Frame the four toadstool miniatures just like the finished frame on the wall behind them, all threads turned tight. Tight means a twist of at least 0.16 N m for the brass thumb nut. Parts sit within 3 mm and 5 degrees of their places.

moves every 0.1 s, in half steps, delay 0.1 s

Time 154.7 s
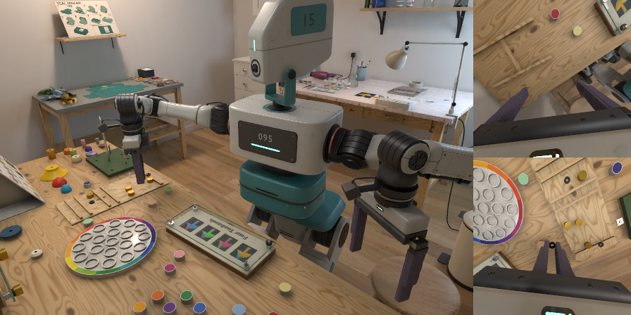C526 R422636481500600501485499599016e413591554 L568627373500600501470499595128e634584399

R569500415e477474410
R571500416e482480404
R573502417
R574500419
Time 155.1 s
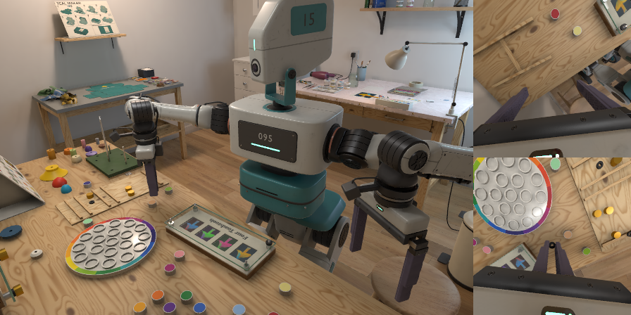C526 R436636464500600501486499599016e409585532 L568627373500600501470499595128e634584399

R576500420
R576500420
R577500423
R577500423
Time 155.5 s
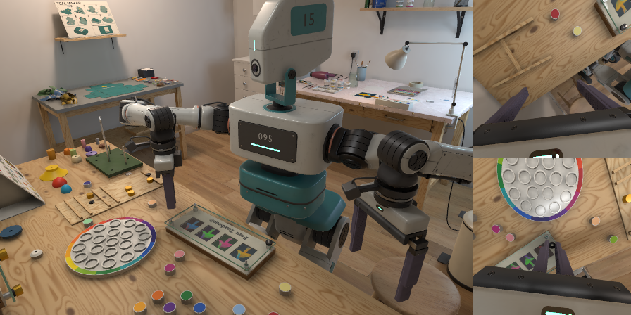C526 R455636445500600501486499599016e412582508 L568627373500600501470499595128e634584399

R579500424e540478402
R579500424498502499500e547480407
R579498424
R580500425
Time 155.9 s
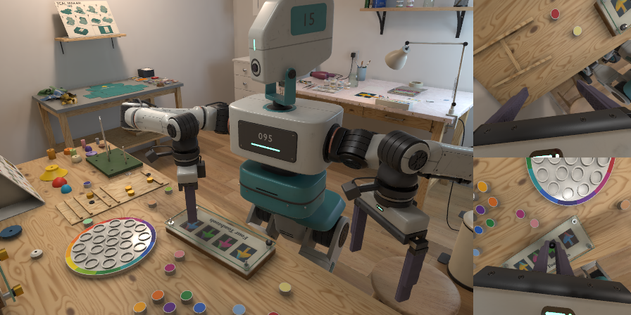C526 R471636430500600501487499599016e422578486 L568627373500600501470499595128e634584399

R580500425
R580500426
R580500426
R578502426
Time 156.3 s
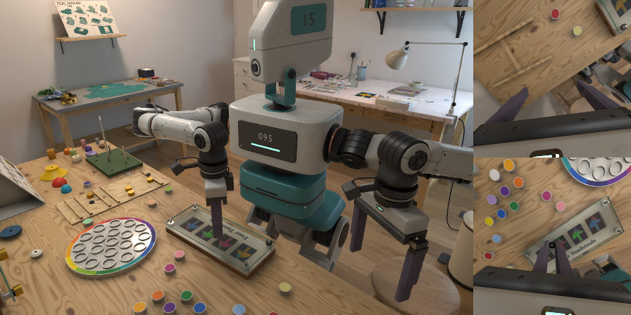C526 R491636411500600501487499599016e439577468 L568627373500600501470499595128e634584399

R569510435
R555516446
R534522465
R516522483
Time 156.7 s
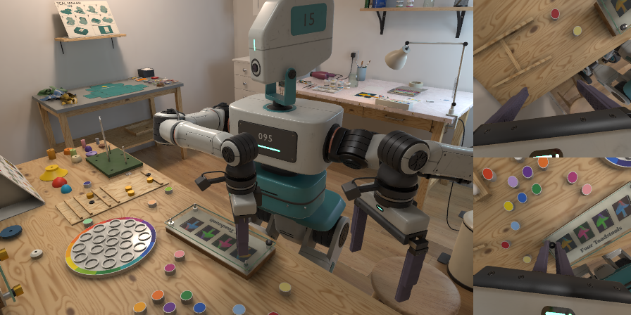C526 R502640401500600501487499599016e454579459 L568627373499600501470499595128e634584399

R505514494
hold
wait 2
R500502500
R498506499
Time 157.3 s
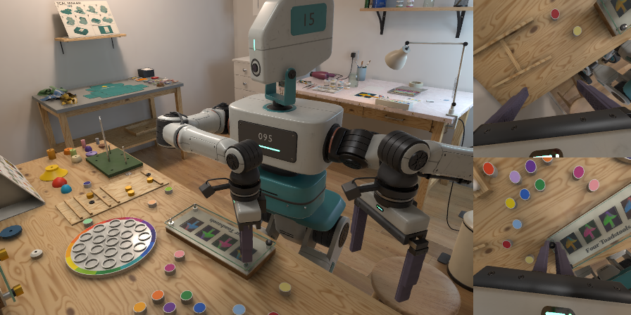C526 R502641401500600500487500599016e454580458 L568627373499600501470499595128e634584399

R498508499
R500510500
R499510502
R499510502
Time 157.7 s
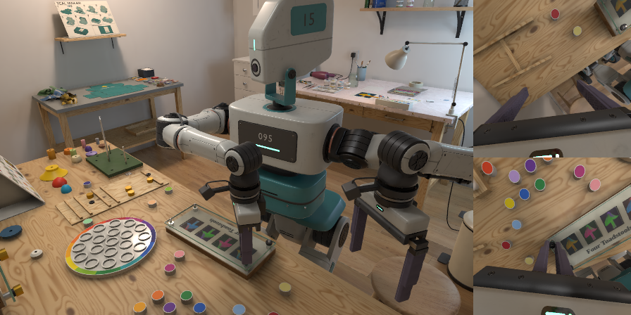C526 R502643401500600500487500599016e454581458 L568627373499600501470499595128e634584399

R500510500
R500510500
R500510500
R500508500
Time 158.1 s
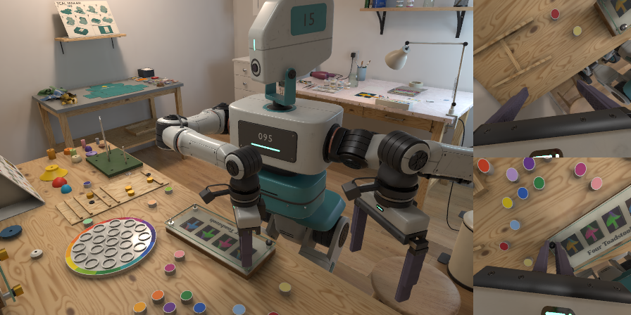C526 R502645401500600500487500599016e453582458 L568627373499600501470499595128e634584399

R500508500500500500510
hold
R500500500
hold
hold
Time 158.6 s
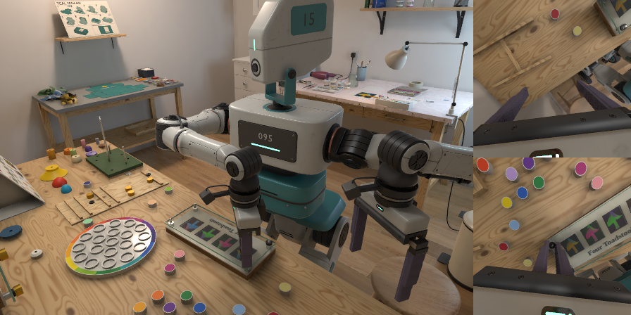C526 R502645401500600500487500599026e453582458 L568627373499600501470499595128e634584399

hold
hold
hold
R500484500
R497468503
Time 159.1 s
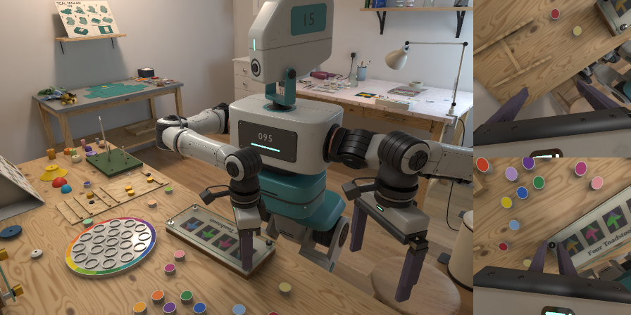C526 R502645401500600500487500599026e454581458 L568627373499600501470499595128e634584399

R477460521
R453460540
R434472553
R425488565
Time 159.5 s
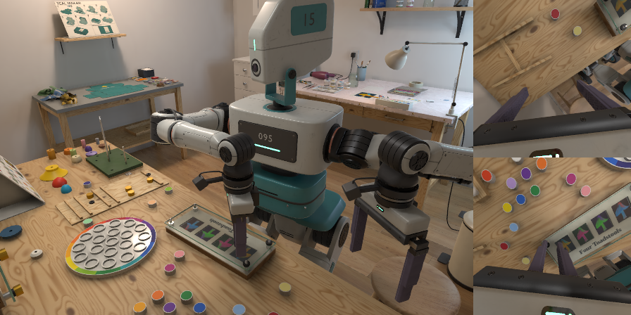C526 R495636407500600499487501599026e443577465 L568627373499600501470499595128e634584399

R420496569
R420500569
R422502570
R422502570
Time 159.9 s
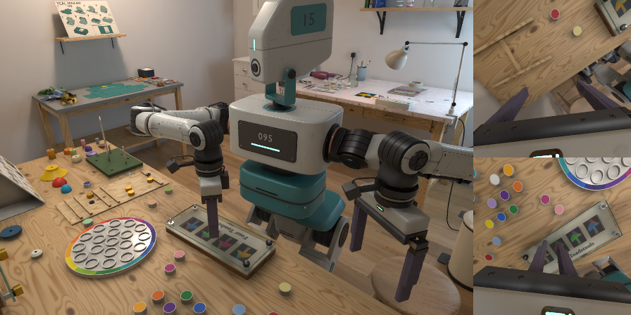C526 R477636422500600499487501599026e426578481 L568627373499600501470499595128e634584399

R422500570
R421500572
R423502573
R425502573502498501500
